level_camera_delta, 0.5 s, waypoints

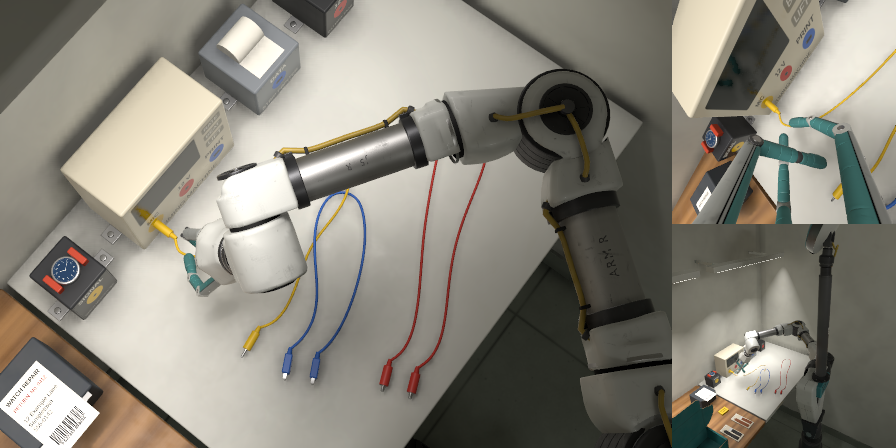R -202 1338 363, -42 87 27, 73 50 -46, 44, tips 0 54 154, 14 8 200, -14 7 200. Base. Camera 2263, 0 96 28, 100 0 0

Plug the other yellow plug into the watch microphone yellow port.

R531499474500427501501t500499500i500500500m500500500 B500500500
